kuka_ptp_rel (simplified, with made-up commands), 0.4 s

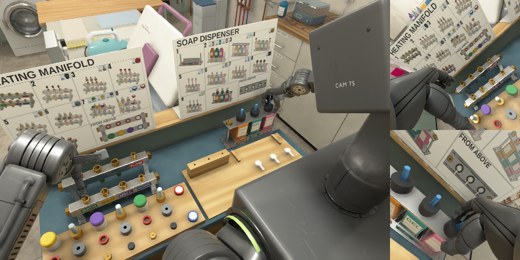R joints 98 68 -120 95 66 -35 41, 565 -379 151, 1 0 -100, 100 1 1, 50, tips 12 10 105, 18 69 106, 6 76 105, -10 72 102, -23 71 92. L joints 137 96 -117 134 78 -79 39, 401 352 331, 0 0 -100, -100 0 0, 81, tips 13 10 103, 18 -89 104, 3 -90 105, -11 -90 102, -24 -88 86. Torso joints 830. Base. Camera -12 275 794, 64 -34 -69, -46 -89 1

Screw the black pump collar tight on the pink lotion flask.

R: PTP_REL {A1 -1.84, A2 -4.68, A3 1.20, A4 -5.81, A5 3.36, A6 0.74, A7 -2.10}
R: GRIP(44.1)
R: SET_index({index_x -0.1, index_y -1.0, index_z -0.1})
R: SET_middle({middle_x -0.9, middle_y -1.9, middle_z 0.5})
R: SET_ring({ring_x -0.1, ring_y 1.6, ring_z 0.3})
L: PTP_REL {A1 -0.29, A2 -0.36, A3 -0.39, A4 -0.91, A5 -0.06, A6 0.65, A7 -0.43}
SET_base({forward -0.2, left -0.2, turn_left -0.15})
